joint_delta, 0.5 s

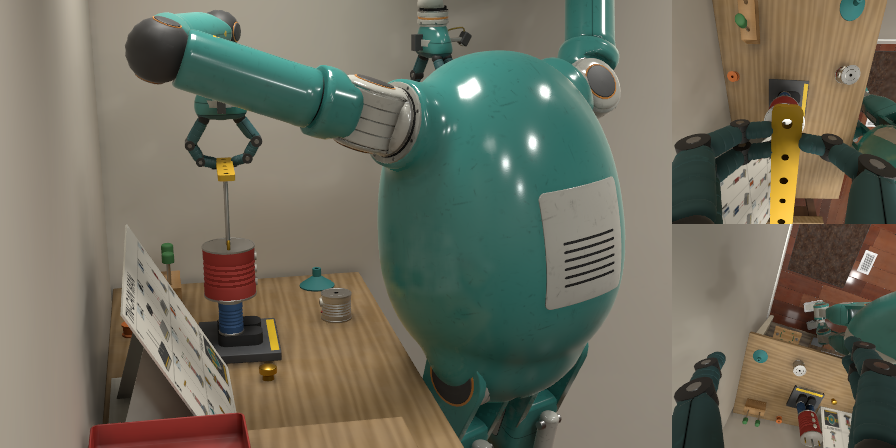R joints -25 145 58 117 -44 77 67, 308 -182 380, 0 -1 -100, -99 17 0, 126, tips 0 -75 146, 12 74 147, -12 74 147. L joints 107 91 -85 125 -69 87 -67, 345 285 315, 0 1 -100, -53 -85 -1, 22, tips 0 22 128, 12 -17 130, -12 -17 130. Torso joints 487. Base. Camera -1256 1324 745, 75 -60 -27, -63 -78 -2

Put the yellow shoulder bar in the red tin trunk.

L492499497501496494503485t500488494i500511495m500511495 B500500500
